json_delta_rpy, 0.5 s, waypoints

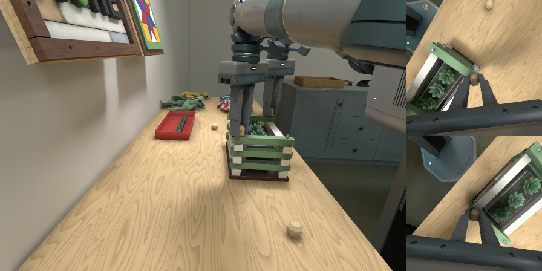R 437 -110 938, 0 0 -100, 83 56 0, 25. L 564 98 937, 0 0 -100, 71 70 0, 25. Base. Camera 644 653 1127, 2 -94 -35, -100 -3 3

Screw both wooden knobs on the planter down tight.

{"right": {"position": {"x": -0.1, "y": 0.1, "z": 1.2}, "rotation": {"roll": 0.0, "pitch": 0.1, "yaw": 4.7}, "grip": 0.28}, "left": {"position": {"x": -0.3, "y": -0.3, "z": 0.9}, "rotation": {"roll": 0.0, "pitch": 0.1, "yaw": 4.7}, "grip": 0.28}, "base": {"forward": 0.4, "left": 0.1, "turn_left": 0.0}}
